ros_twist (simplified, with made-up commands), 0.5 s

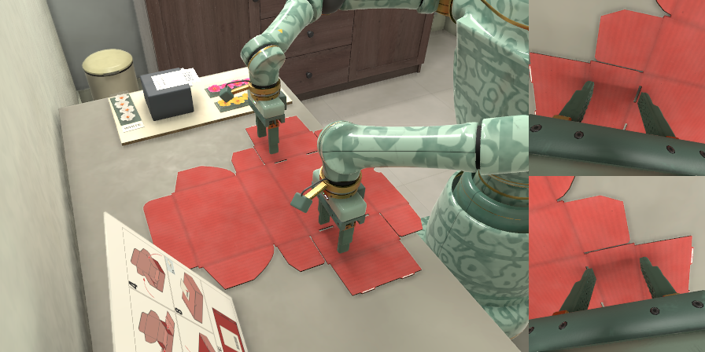R 650 -164 34, 0 5 -100, 0 -100 -5, 65. L 642 152 33, -1 -4 -100, 1 -100 4, 65. Base. Camera 965 678 703, -26 -71 -66, -93 36 -3

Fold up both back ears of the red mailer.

right_twist: {linear: {x: 0.082, y: -0.002, z: -0.024}, angular: {x: 0.04, y: 0.01, z: 0.01}}
right_gripper: {position: 0.070}
left_twist: {linear: {x: 0.098, y: 0.022, z: -0.024}, angular: {x: -0.05, y: 0.00, z: -0.01}}
left_gripper: {position: 0.070}
cmd_vel: {linear: {x: 0.000, y: 0.000}, angular: {z: 0.002}}
